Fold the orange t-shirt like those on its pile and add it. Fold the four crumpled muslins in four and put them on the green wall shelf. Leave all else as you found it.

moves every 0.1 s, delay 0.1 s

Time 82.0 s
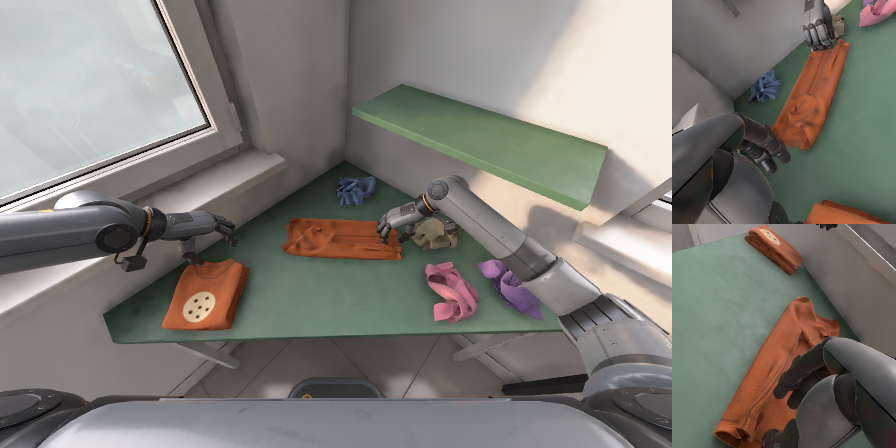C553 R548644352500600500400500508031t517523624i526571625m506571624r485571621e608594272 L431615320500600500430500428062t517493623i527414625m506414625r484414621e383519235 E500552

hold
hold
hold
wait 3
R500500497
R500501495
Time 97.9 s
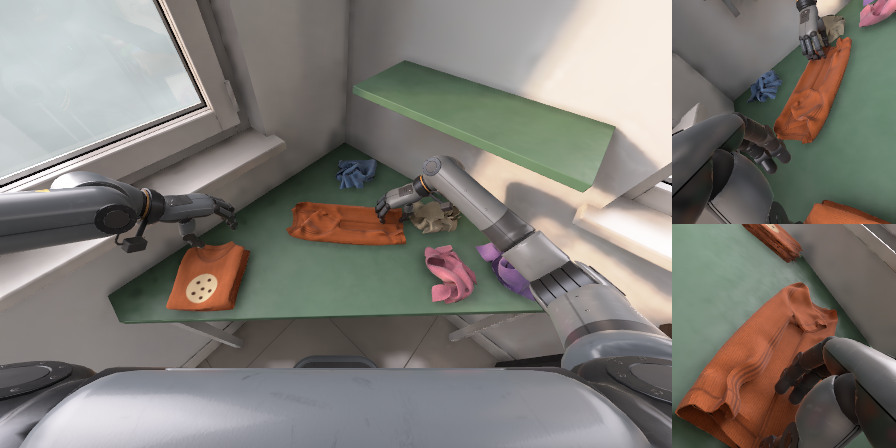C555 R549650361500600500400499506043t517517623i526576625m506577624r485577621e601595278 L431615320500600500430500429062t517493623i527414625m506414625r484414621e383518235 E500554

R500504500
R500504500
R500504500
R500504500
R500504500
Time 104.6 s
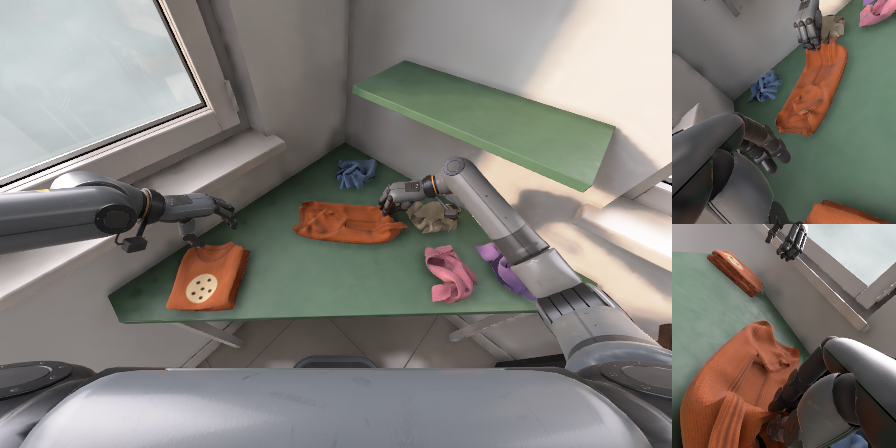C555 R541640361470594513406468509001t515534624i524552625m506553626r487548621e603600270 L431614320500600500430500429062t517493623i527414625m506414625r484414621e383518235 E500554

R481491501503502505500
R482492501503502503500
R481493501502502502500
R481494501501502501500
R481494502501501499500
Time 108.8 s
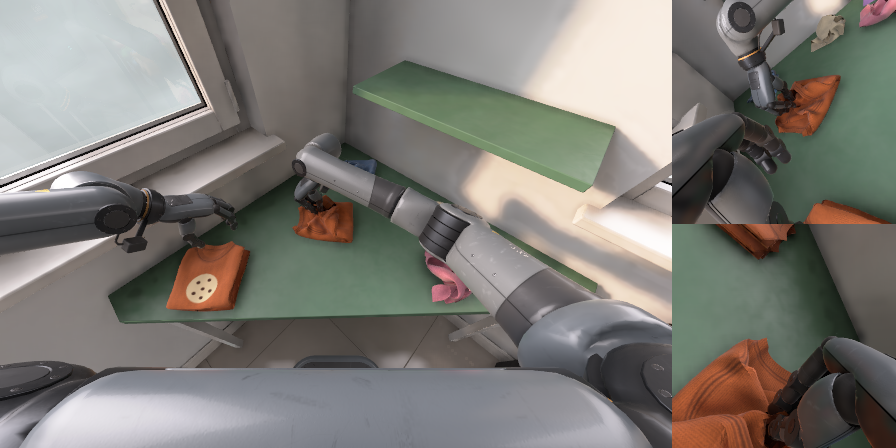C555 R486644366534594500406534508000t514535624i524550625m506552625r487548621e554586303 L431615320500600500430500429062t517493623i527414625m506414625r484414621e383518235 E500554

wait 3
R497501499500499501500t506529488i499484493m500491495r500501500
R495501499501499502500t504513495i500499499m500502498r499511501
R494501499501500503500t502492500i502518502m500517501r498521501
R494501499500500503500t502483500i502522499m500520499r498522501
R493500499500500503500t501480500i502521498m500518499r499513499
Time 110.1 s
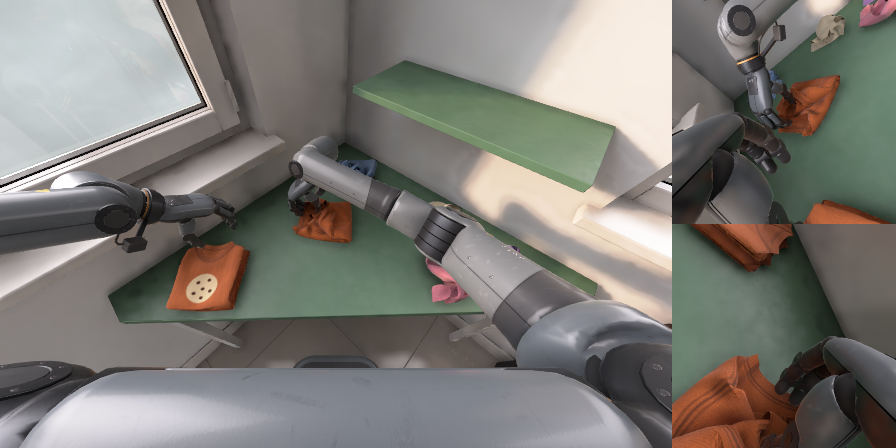C555 R479645365526597502404525508041t517518624i526575625m506575625r485575621e552587302 L431615320500600500430500429062t517493623i527414625m506414625r484414621e383518235 E500554

R491500499500500504500
R491500498500500503500
R492500498500500503500
R493499499500500503500
R495499499500500503500
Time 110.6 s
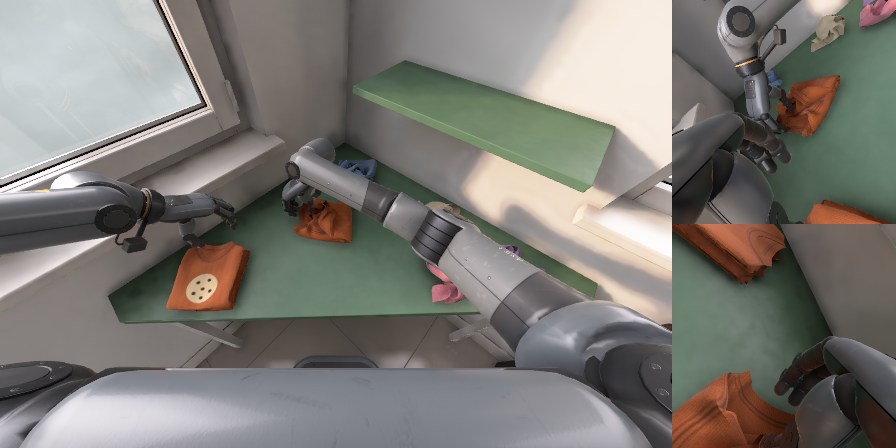C555 R474644365520598502402519508040t517519624i526575625m506575625r485575621e551588301 L431615320500600500430500429062t517493623i527414625m506414625r484414621e383518235 E500554

R496499499501500502500
R497498499501500502500
R497497499500501502500
R498495499500501502500
R498494498500501502500
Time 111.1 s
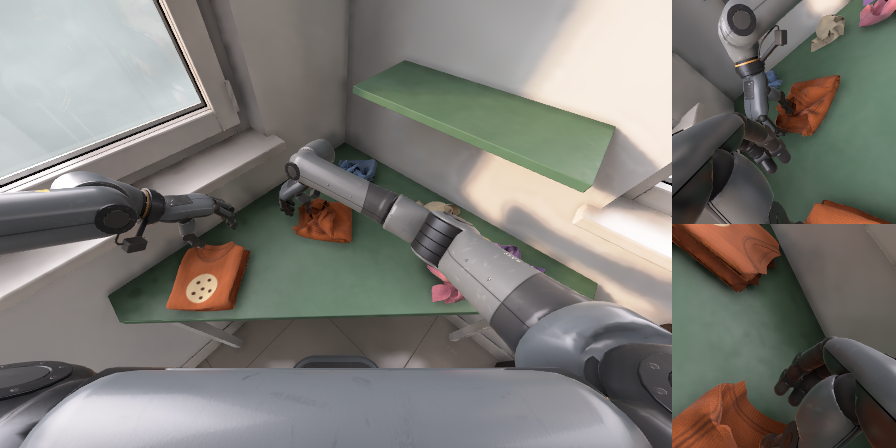C555 R472643364516599502402515508040t517519624i526575625m506575625r485575621e551589301 L431615320500600500430500429062t517493623i527414625m506414625r484414621e383518235 E500554

R498493498500501502500
R498492499500501502500
R498491499500501502500
R498490498500501502500
R499489498
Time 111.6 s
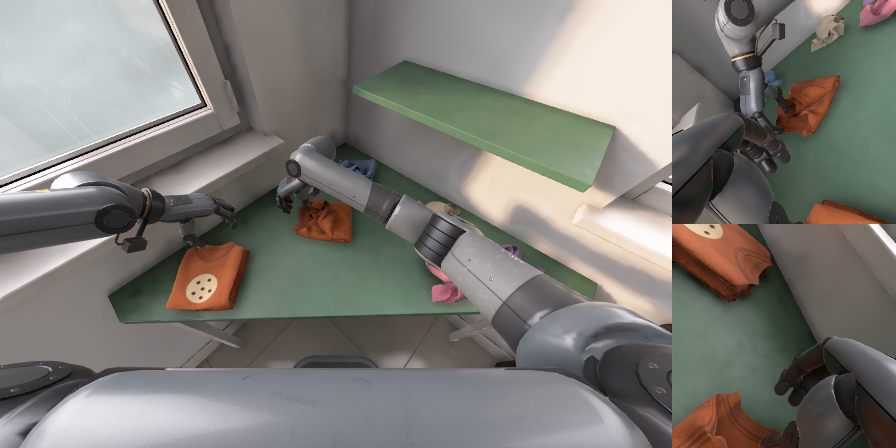C555 R470639363512599502401512510040t517519624i526575625m506575625r485575621e553590301 L431615320500600500430500429062t517493623i527414625m506414625r484414621e383518235 E500554

R500489499501501501500
R500488499501502502500
R500489499500502501500
R500493499
hold
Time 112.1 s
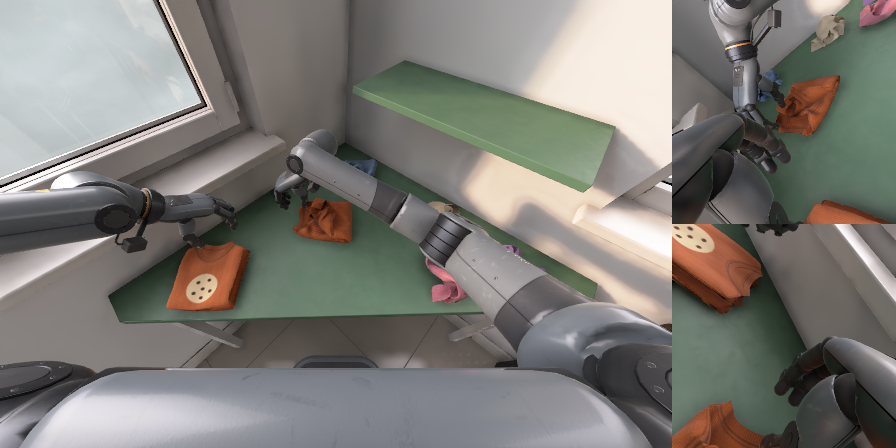C555 R470633363510599503401509513040t517519624i526575625m506575625r485575621e555589301 L431615320500600500430500429062t517493623i527414625m506414625r484414621e383518235 E500554

hold
R505498498500502502500e510501500
R510496495500504503500
R518494492499506504500
R523491489499508506500
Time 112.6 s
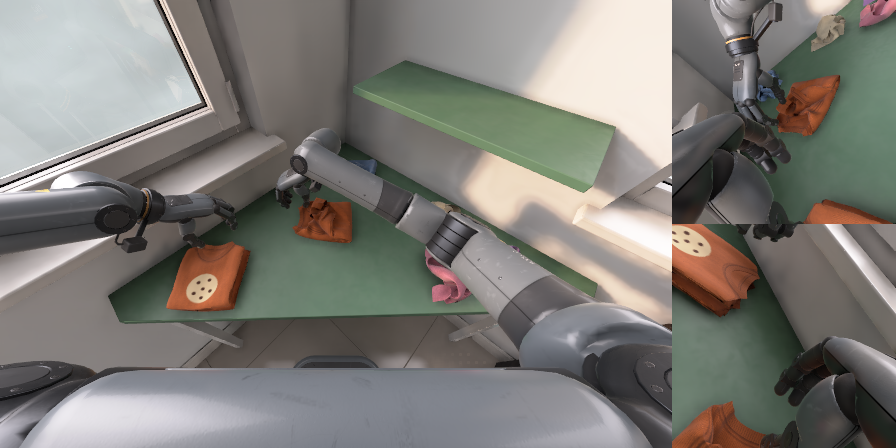C555 R473632361507600502402506517040t517519624i526575625m506575625r485575621e562592299 L431615320500600500430500429062t517493623i527414625m506414625r484414621e384518235 E500554

R529489487500510507500
R532489486500511507500
R533491486500511506500
R534493486500510506500
R533496486501510504500
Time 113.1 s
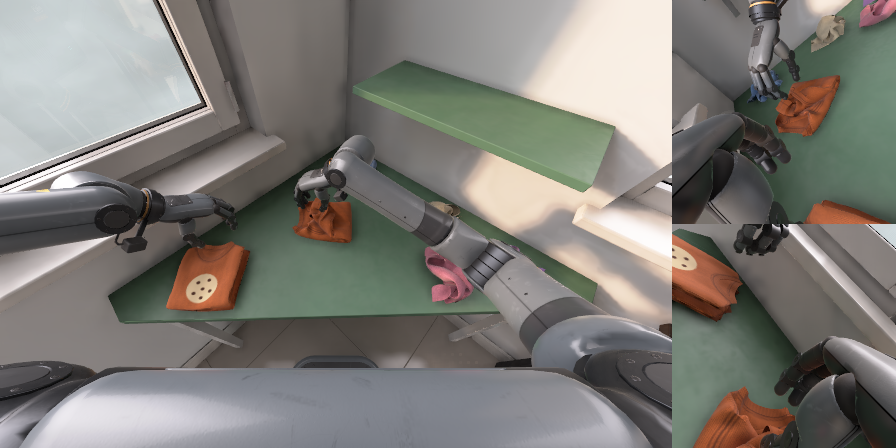C555 R489627354494600503407494535040t517519624i526575625m506575625r485575621e582600287 L431615320500600500430501429062t517493623i527414625m506414625r484414621e383518235 E500554

R533498487501510503500
R533499488501510503500
R534500488500509502500
R534501488500509501500
R534501488501509502500
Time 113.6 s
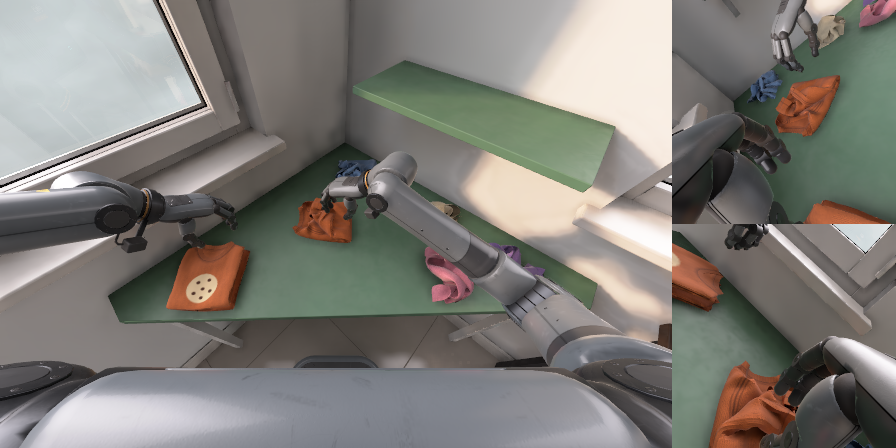C555 R507626348489599506415488552040t517519624i526575625m506575625r485575621e597604271 L431615320500600500430501429062t517493623i527414625m506414625r484414621e383518235 E500554

R534501488501509502500
R534501488501509501500
R534501489501509501500
R535502490501508501500
R535502490500508500500e514497468
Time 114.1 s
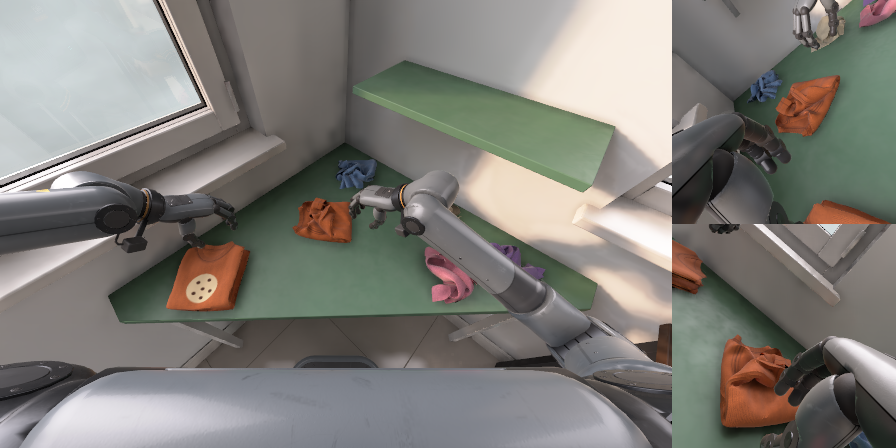C555 R526626342487599511426483565040t517519624i526575625m506575625r485575621e608604253 L431615320500600500430500429062t517493623i527414625m506414625r484414621e383518235 E500554

R534502490500508500500
R531501491500507500500
R527502493500506500500
R521502495500504500500
R514501497500503500500
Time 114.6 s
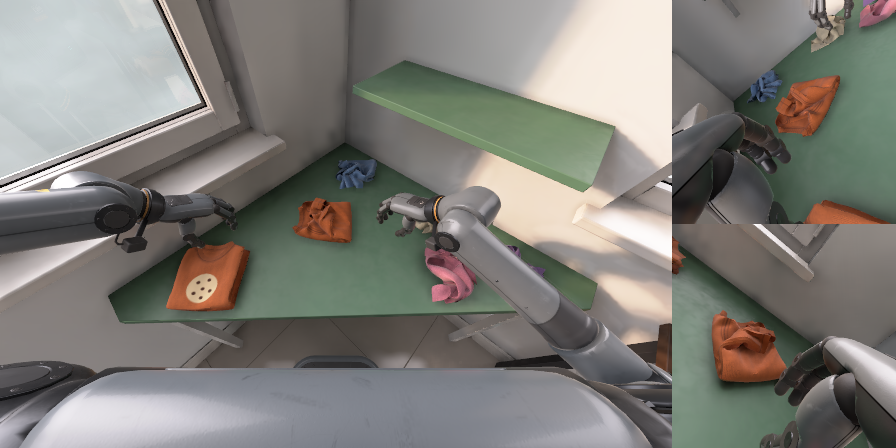C554 R543627337488598513435482574040t517519624i526575625m506575625r485575621e613601239 L431614320500600500430500429062t517493623i527414625m506414625r484414621e383518236 E500554

R507500498
hold
R500500500
hold
L501500500t500496500i500502500m500503500r500503500
R501500500 L505500502500501500500t500493500i500504500m500505500r500505500
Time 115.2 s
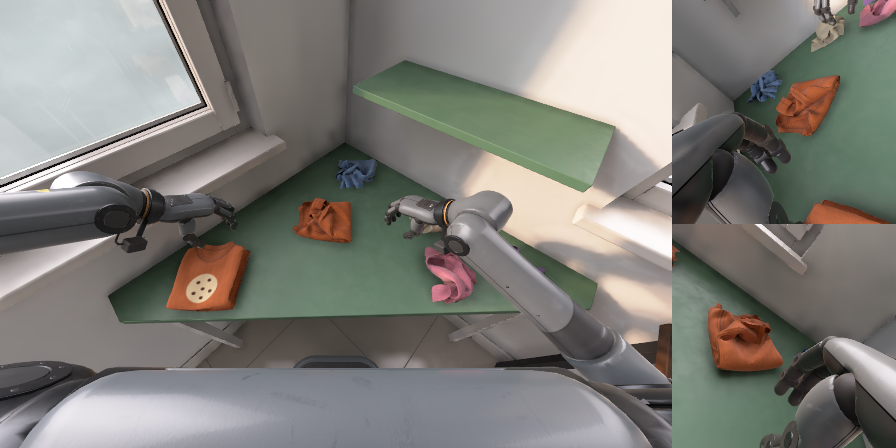C555 R546627337488598513436482575040t517519624i526575625m506575625r485575621e614600237 L431615320500600500430500429062t517493623i527414625m506414625r484414621e383518235 E500554

R502500499 L511500504500503500500i500504500m500505500r500505500
R503501497500501500500 L519500507500505500500t500495500i500505500m500505500r500505500
R503501496 L525501510500506500500t500501500i500501500m500501500
R504501496500501500500 L531501512500507501500t500494500i500503500m500502500
R505501496 L534502513500508501500t500499500
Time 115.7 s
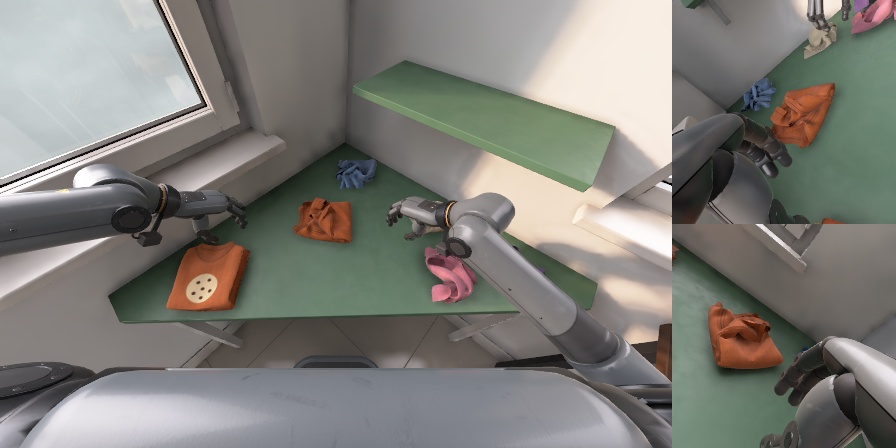C554 R547627335488598513437482576040t517519624i526575625m506575625r485575621e614600235 L440615324500600500425500434050t517486623i527419625m506420625r485421621e378531242 E500554

R505501495501501500500 L536502514499508501500t500495500i500503500m500502500
R505501495 L536502514499508501500t500501500i500501500m500501500
R505500495500501500500 L535503513500509501500
R505501495 L534504514500509501500
R506501495500501500500 L535504514499509501500
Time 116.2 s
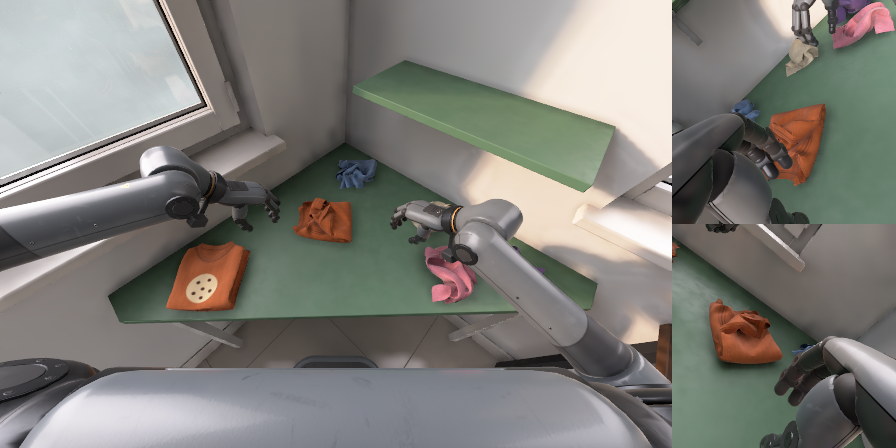C555 R550628333488598514438482577040t517519624i526575625m506575625r485575621e615599231 L459616331498600499415498447046t517484623i526421625m506422625r485421621e378558259 E500554

R506501495 L535504514499509502500
R505501495500501501500 L534504514500509502500
R505501495501502501500 L533504514500509502500
R505500495 L533504514500509502500
R505500494500501500500 L533505515500509502500
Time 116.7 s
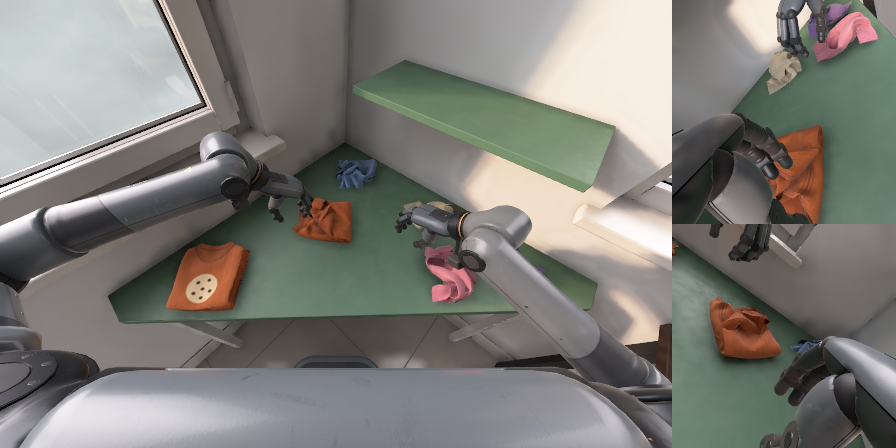C555 R553628330488598516440480578040t517519624i526575625m506575625r485575621e616597225 L477619340494600497408493462046t517484623i526421625m506422625r485421621e390571278 E500554

R505501494500501500500 L534507516499509503500
R506502494500501500500 L536509517499510504500
R507501494500501500500 L537511517500510504500
R507501494500501500500 L537513518500510504500e540502529
R506501494501501500500 L534514517500510505500
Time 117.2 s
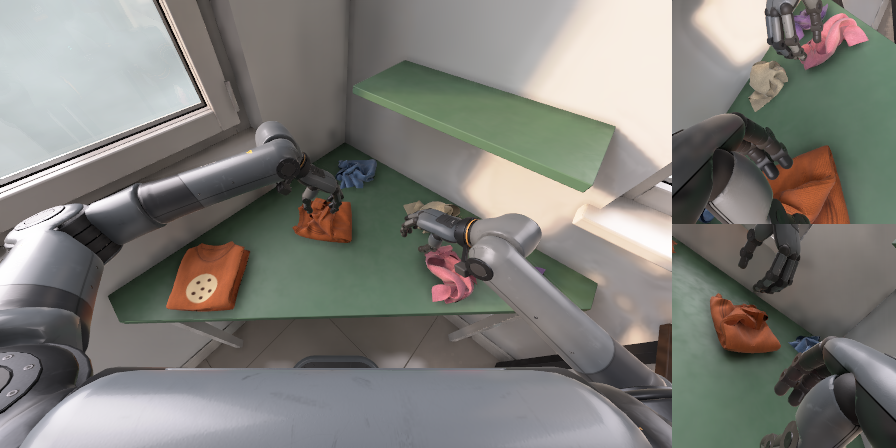C555 R556629327488598516442480579040t517519624i526575625m506575625r485575621e616595220 L496624349487599497403487480046t517484623i526421625m506422625r485421621e410575295 E500554

R505501494501501500500 L532516516500510505500
R504500496500501500500 L527518513500508505500
R503500497500501500500 L522520511500507504500
L516523509501506503500
L511526506501504503500
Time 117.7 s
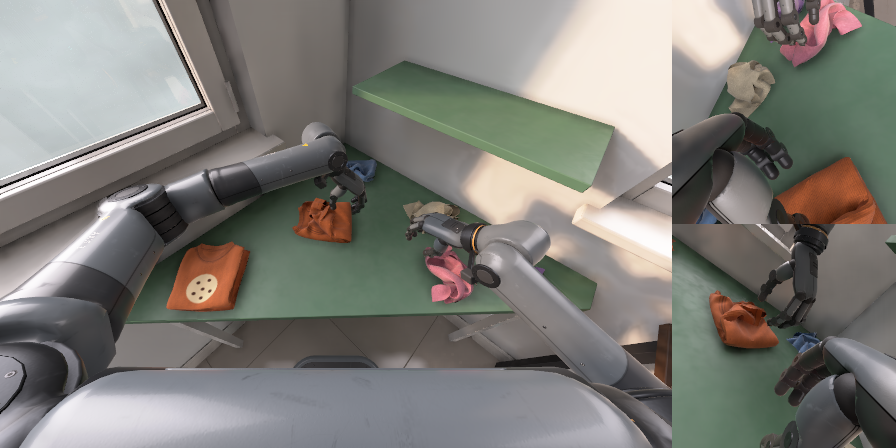C555 R558630325488598517443479580040t517519624i526575625m506575625r485575621e615595216 L510634357478598498403478496046t517484623i526421625m506422625r485421621e430576304 E500554

L507527504501502502500
L504528502501502502500
L502524501
L501516501
L500508500
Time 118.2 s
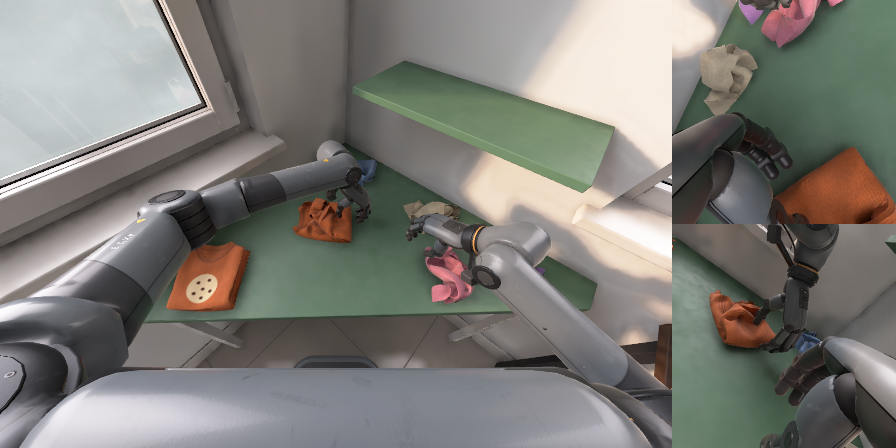C555 R558630325488598517443479580040t517519624i526575625m506575625r485575621e616595216 L513648358474597500403474499046t517484623i526421625m506422625r485421621e437581304 E500554

L500503499
hold
hold
hold
L500501500
L500503500
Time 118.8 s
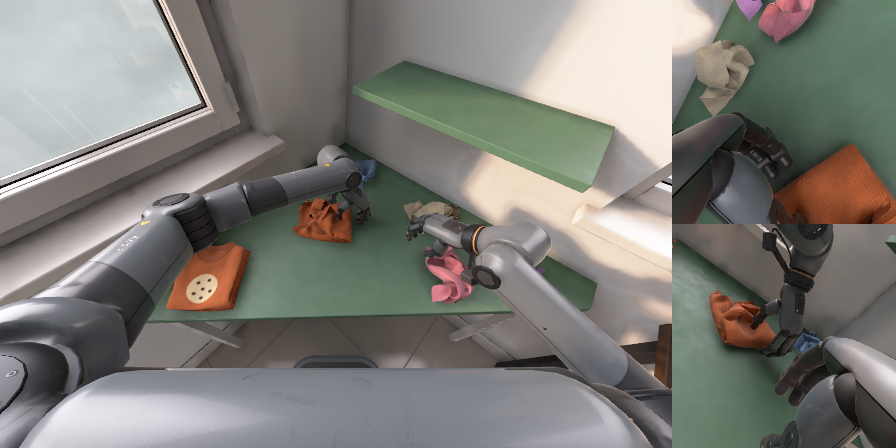C555 R558630325488598517443479580040t517519624i526575625m506575625r485575621e616595216 L513649358474597500403474499046t517484623i526421625m506422625r485421621e437581303 E500554

L500504500
L500504500500501501500
L500504500
L500504500500500500500
L499504500
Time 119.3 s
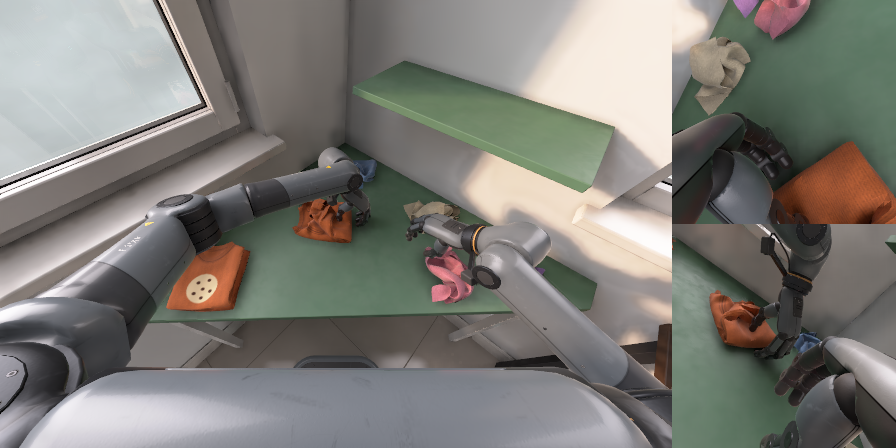C555 R558630325488598517443479580040t517519624i526575625m506575625r485575621e615595216 L513652358474597500403474500046t517484623i526421625m506422625r485421621e438582303 E500554

L499504500
L499500500
hold
hold
hold
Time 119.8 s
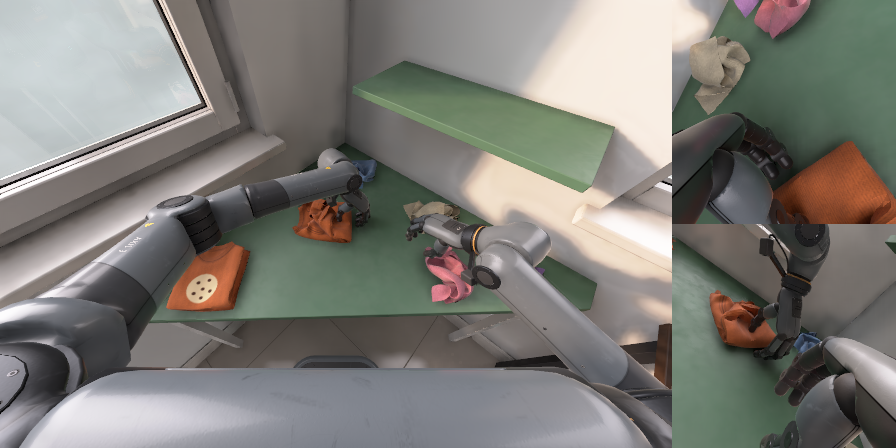C555 R558630325488598517443479580040t517519624i526575625m506575625r485575621e616595216 L513652358474597500403474500046t517484623i526422625m506422625r485421621e438582303 E500554

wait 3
Lt500496500i500505500m500505500r500504500
Lr500505500
Lt500496500i500505500m500505500
Lt500496500i499506500m500505500r500505500
Lm500505500r500505500
Lt500497500i499506500m500505500r500505500
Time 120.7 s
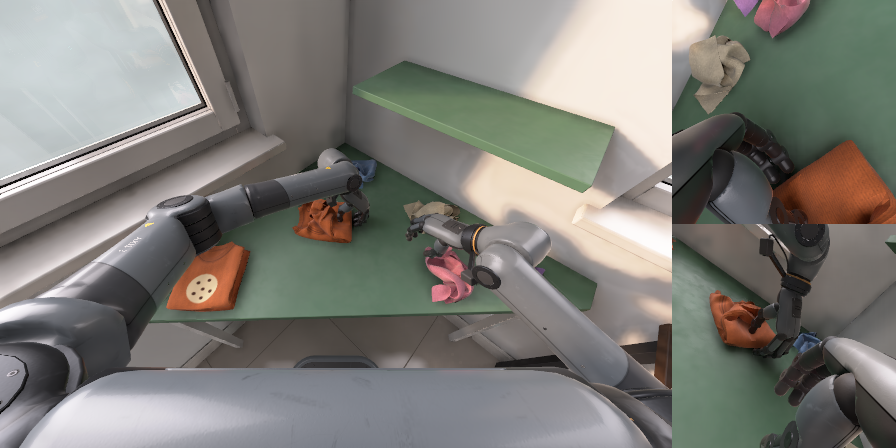C555 R558630325488598517443479580040t517519624i526575625m506575625r485575621e616595216 L513652358474597500403474500034t517480623i526429625m506429625r485427621e438582303 E500554

Lt500497500i499506500m500505500r500505500
Lt500496500i499506500m500505500r500505500
Li499506500m500505500r500505500
Lt500496500i499506500m500505500r500505500
Lt500496500i499506500m500505500r500505500
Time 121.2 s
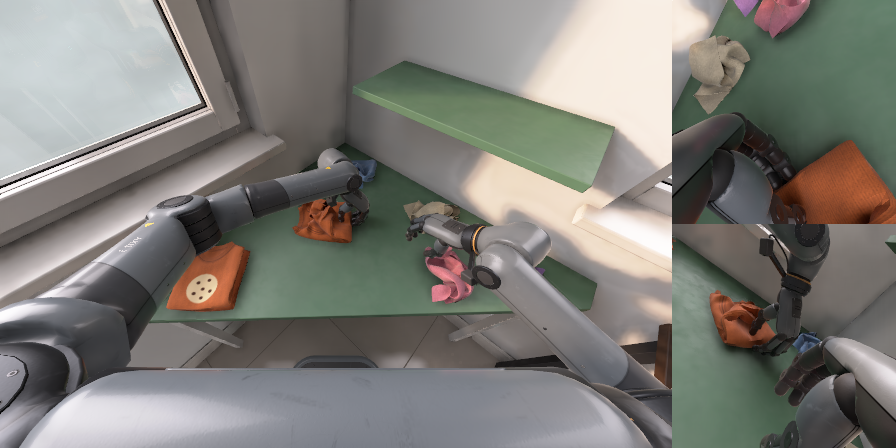C555 R558630325488598517443479580040t517519624i526575625m506575625r485575621e616595216 L513652358474597500403474500022t517475623i525438625m506436625r486435621e438582303 E500554

Lt500495500i499506500m500506500r500505500
Lt500495500i499507500m500506500r500505500
Lt500495500i499507500m500506500r500505500
Lt500495500i499507499m500506500r500505500
Lt500495500i499507498m500506499r500505500
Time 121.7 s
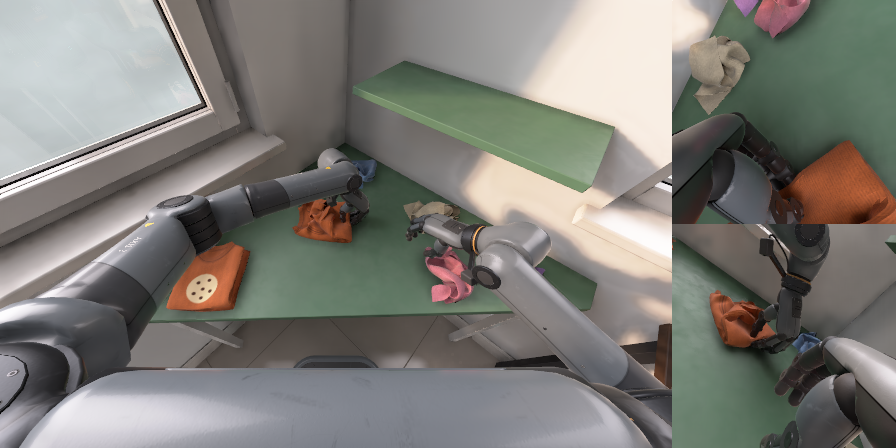C555 R558630325488598517443479580040t517519624i526575625m506575625r485575621e616595216 L513652358474597500403474500007t517470624i524447626m506445625r487443621e438582303 E500554

Lt500494500m500506500r500505500
Lt500493500m500505500r500505500
Lt500494498m500502499r501506500
Lt501482494i499510496m500506496
Lt503471489i499516493m500509495
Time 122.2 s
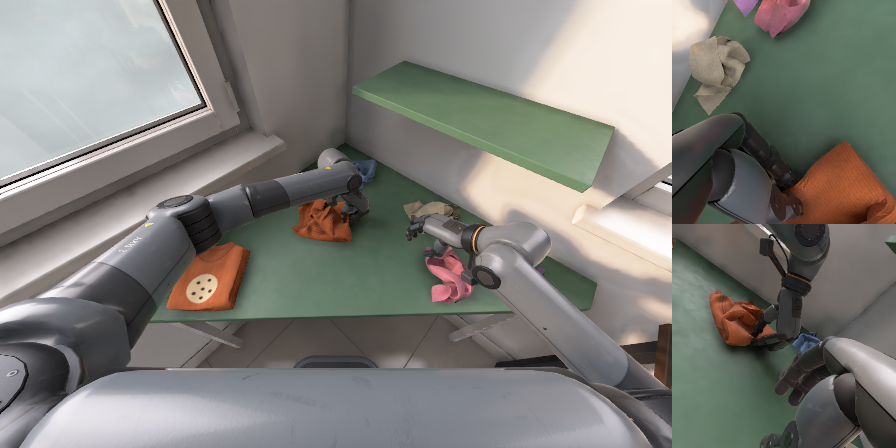C555 R558630325488598517443479580040t517519624i526575625m506575625r485575621e616595216 L513652358474597500403474500002t517468624i524450625m506449626r487451621e438582303 E500554

Lt504467486i498519491m500511494
hold
L500501500
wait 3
L500501500
hold
L499501500
L499501500
hold
L500501500
hold
L500501500
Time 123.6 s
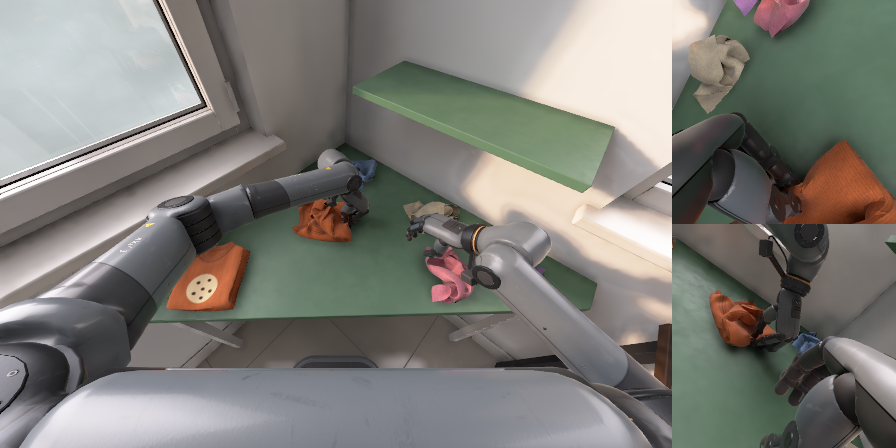C555 R558630325488598517443479580040t517519624i526575625m506575625r485575621e616595216 L513652359474597500403474500000t517466624i524450625m506450625r487452621e438582303 E500554

hold
L500501500
hold
L500501500
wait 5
L499496500499500499500
L499491500499500498500
L499486500500500497500
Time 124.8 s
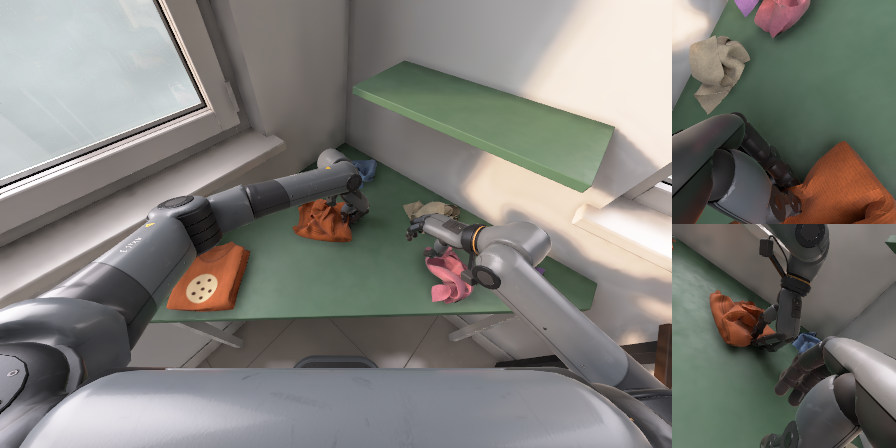C555 R558630325488598517443479580040t517519624i526575625m506575625r485575621e616595216 L513651358475597499403475500000t517466624i524450625m506450625r487452621e437582303 E500554

L498481500500500496500
L497477500500500496500
L496474500500499495500
L496473499499499494500
L494474499499499494500
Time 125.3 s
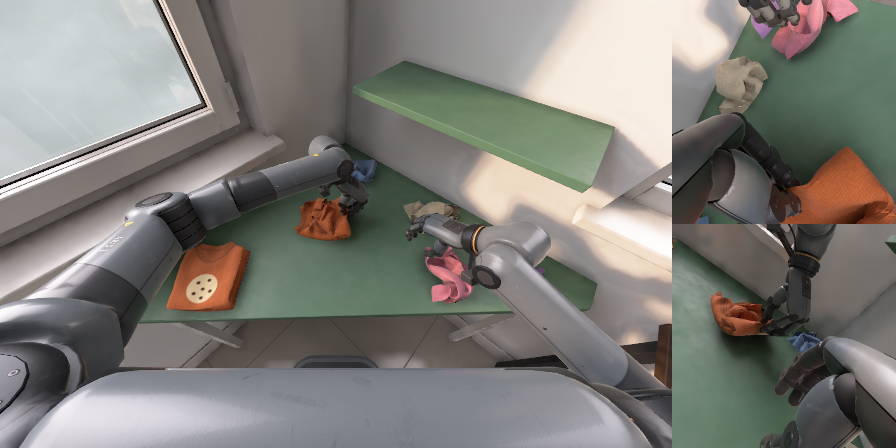C555 R558630325488598517443479580040t517519624i526575625m506575625r485575621e616595216 L512639358484599499401484499000t517466624i524450625m506450625r487452621e430580303 E500554

L492474499500499495500
L490474499500498494500
L489474498500497494500
L488475498500496494500
L488476498499496494500e481493494
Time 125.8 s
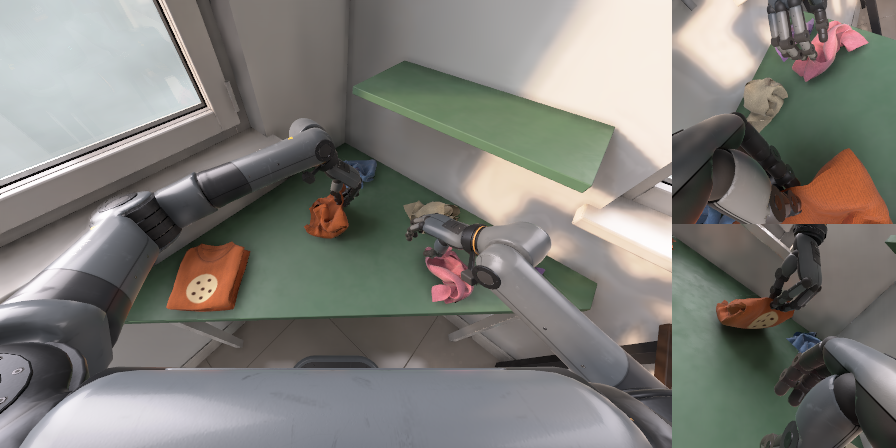C555 R558630325488598517443479580040t517519624i526575625m506575625r485575621e616595216 L507624358495600500400495494000t517466624i524450625m506450625r487452621e420577300 E500554

L488476497499496495500
L488475497500496495500
L488476496500496495500
L488476496500495496500
L488476495500494496500
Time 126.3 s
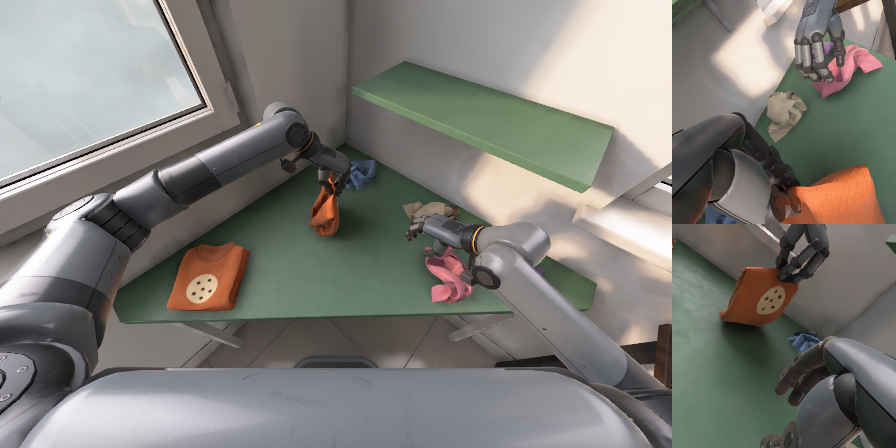C555 R558630325488598517443479580040t517519624i526575625m506575625r485575621e616595216 L500611356504600500401504486000t517466624i524450625m506449625r487452621e410575296 E500554

L488476494501494496500
L488476493501493496500
L488477492500492496500
L488477492500492497500
L488480492500493497500
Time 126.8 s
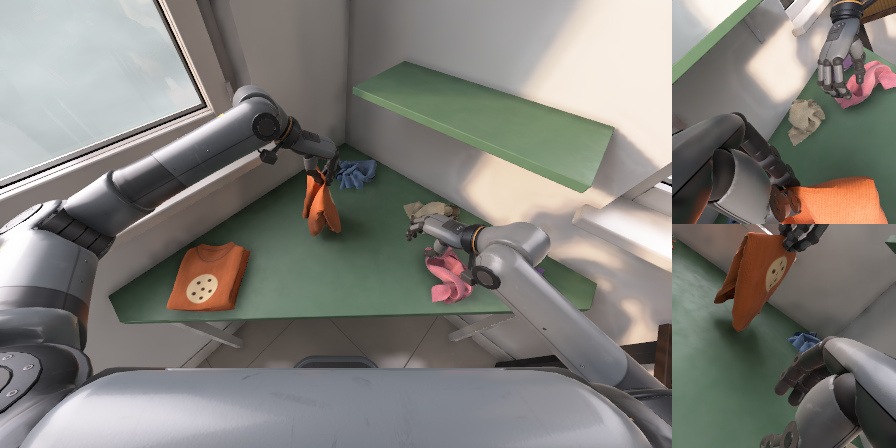C555 R558630325488598517443479580040t517519624i526575625m506575625r485575621e616595216 L494599352511599503404511473000t516466624i524450625m506449625r487452621e400572289 E500554

L490482493501494498500
L493487494500495498500
L495491496500496499500
L497496498
hold
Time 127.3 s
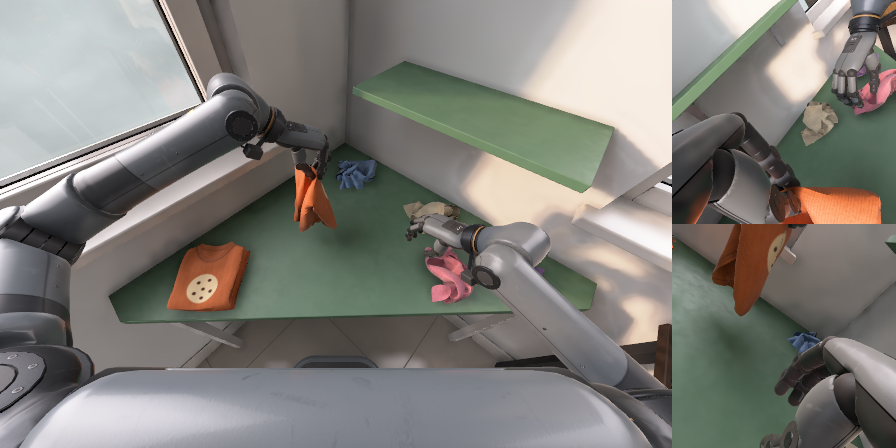C555 R558630325488598517443479580040t517519624i526575625m506575625r485575621e616595216 L490592349513599504407514465000t516466624i524450625m506449625r487452621e396570285 E500554

hold
hold
L500499500
hold
hold
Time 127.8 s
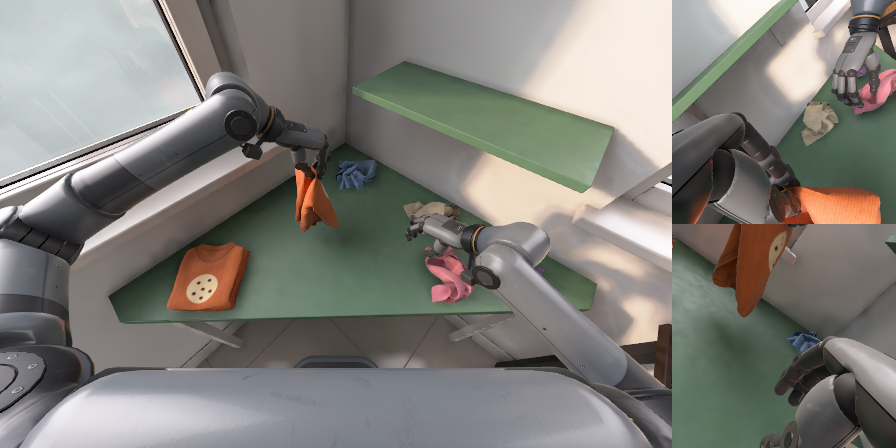C555 R558630325488598517443479580040t517519624i526575625m506575625r485575621e616595216 L490592349513599504407514465000t516466624i524450625m506449625r487452621e396569285 E500554

hold
hold
hold
hold
hold
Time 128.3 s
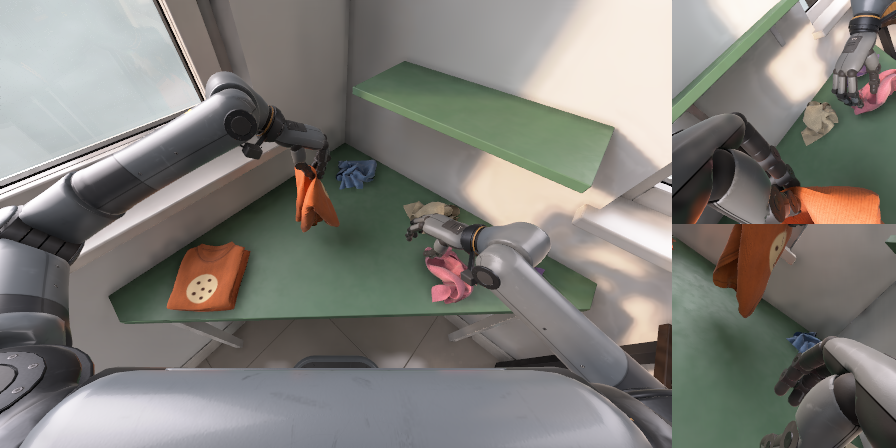C555 R558630325488598517443479580040t517519624i526575625m506575625r485575621e616595216 L490592349513599504407514465000t516466624i524450625m506449625r487452621e396569285 E500554

hold
hold
hold
hold
hold
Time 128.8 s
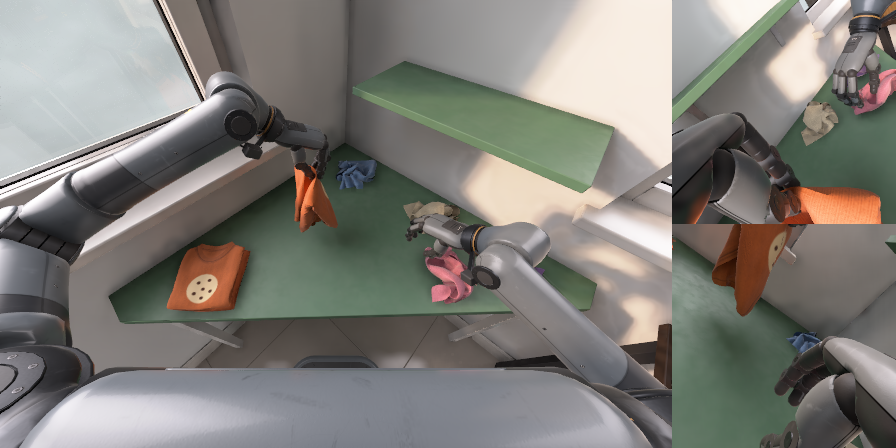C555 R558630325488598517443479580040t517519624i526575625m506575625r485575621e616595216 L490592349513599504407514465000t516466624i524450625m506449625r487452621e396569285 E500554

hold
hold
hold
hold
hold
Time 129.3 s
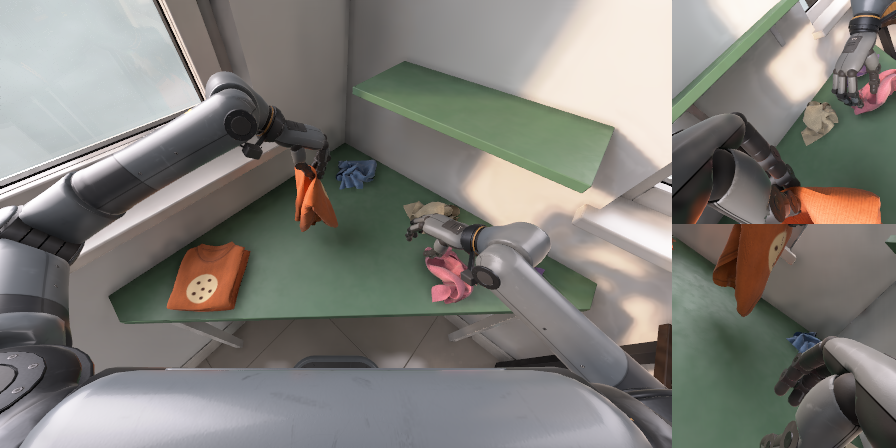C555 R558630325488598517443479580040t517519624i526575625m506575625r485575621e616595216 L490592349513599504407514465000t516466624i524450625m506449625r487452621e396569285 E500554

hold
hold
hold
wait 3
B493500500
B479500500
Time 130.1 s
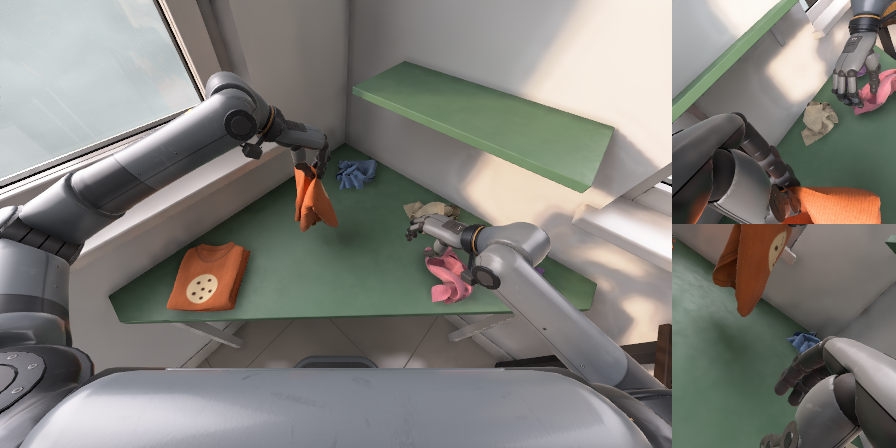C555 R558630324488598517443479580040t517519624i526575625m506575625r485575621e616595215 L490592349513599504407514465000t516466624i524450625m506449625r487452621e396569284 E500554

B464500501
B452500501
B445500501
B443500500
B446500501
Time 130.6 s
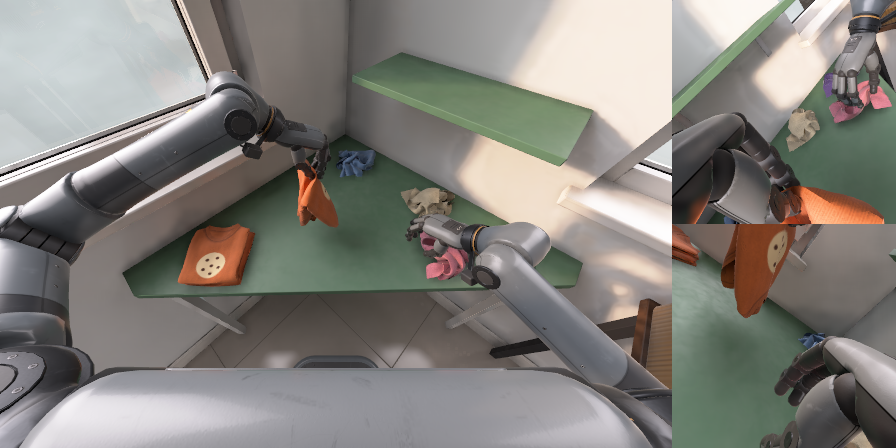C554 R558630325488598517443479580040t517519624i526575625m506575625r485575621e616595214 L490592349513599504407514465000t516466624i524450625m506449625r487452621e396569283 E500554

B453500501
B466500501
B481500500
hold
hold
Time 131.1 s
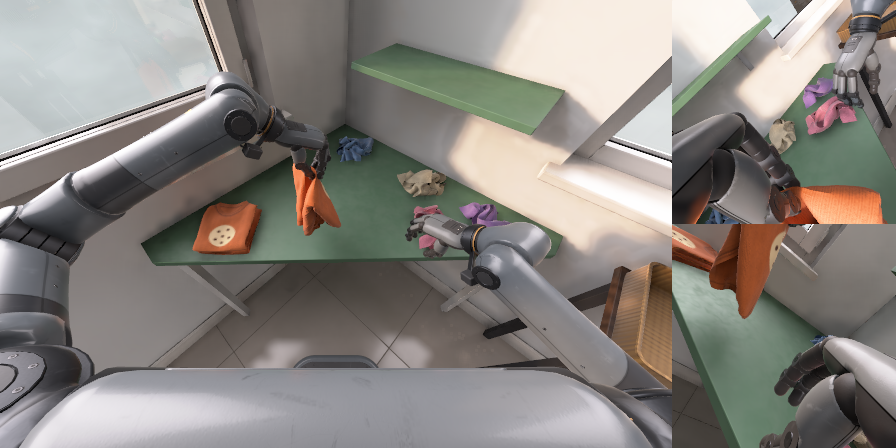C554 R558629325488598518443479580040t517519624i526575625m506575625r485575621e616595218 L490592350513599505407514465000t516466624i524450625m506449625r487452621e395570287 E500554

hold
hold
hold
hold
hold
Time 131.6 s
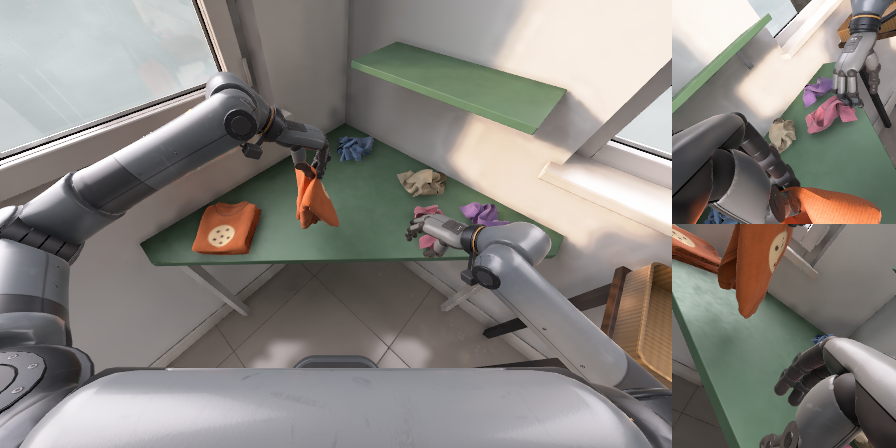C554 R558630325488598517443479580040t517519624i526575625m506575625r485575621e616595217 L490592349513599504407514465000t516466624i524450625m506449625r487452621e396569286 E500554

hold
E501499
E512492
E528482
E537475
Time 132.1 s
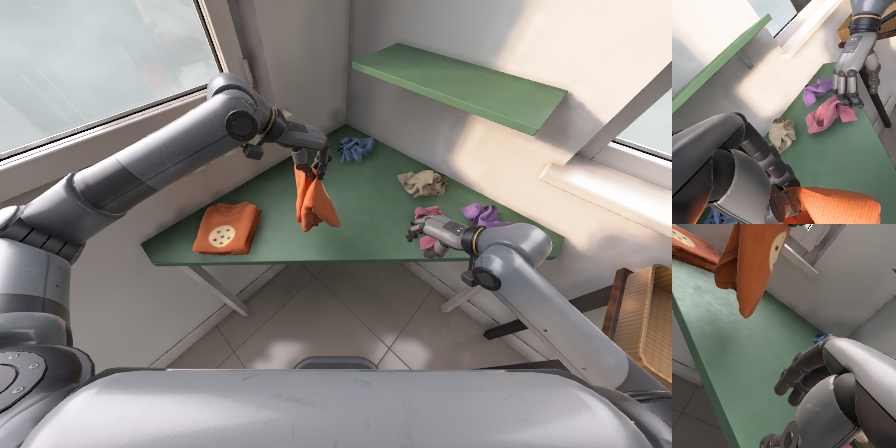C554 R561630323489598517445479581040t517519624i526575625m506575625r485575621e615595214 L493593349513599504406514467000t516466624i524450625m506449625r487452621e397570288 E501553

E531480
hold
hold
hold
hold
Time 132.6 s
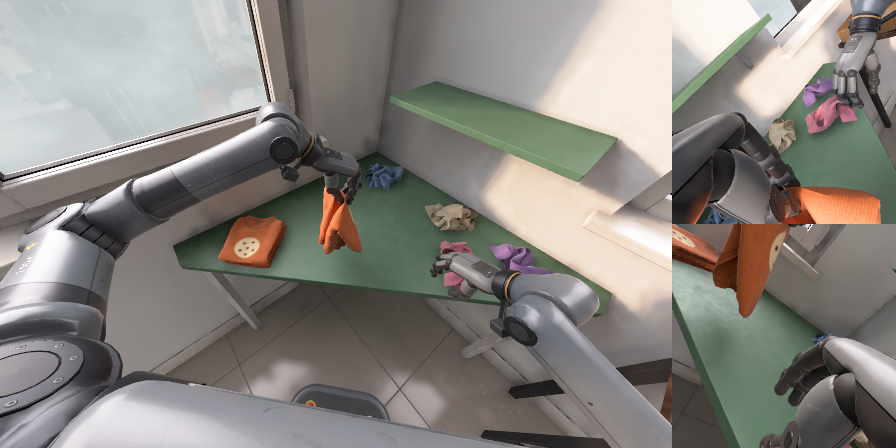C549 R572632314491598518456479587040t517519624i526575625m506575625r485575621e612597199 L508594349513599502403514479000t516466624i524450625m506449625r487452621e405571299 E509549

hold
hold
hold
hold
L499499500500498500500
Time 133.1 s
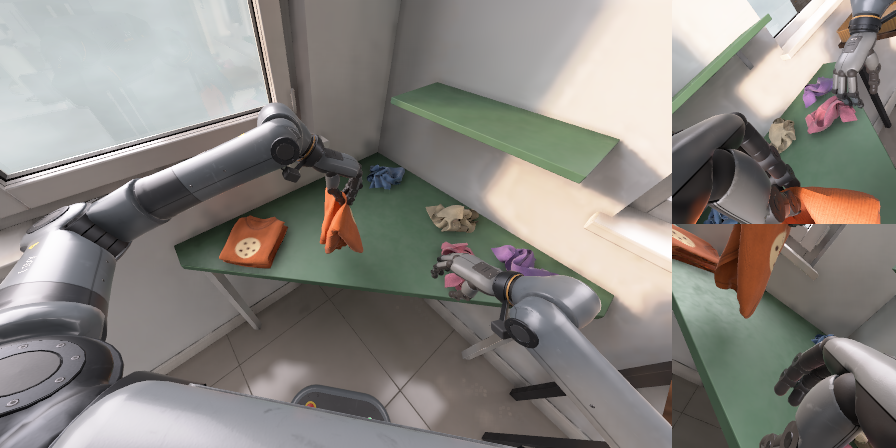C549 R572632314491598518456479587040t517519624i526575625m506575625r485575621e612597199 L508594349513599502403514479000t516466624i524450625m506449625r487452621e405571299 E509549

L499499501500496500500
L498499502500493500500
L497498502500491499500
L496498502501489499500
L496498502501487500500
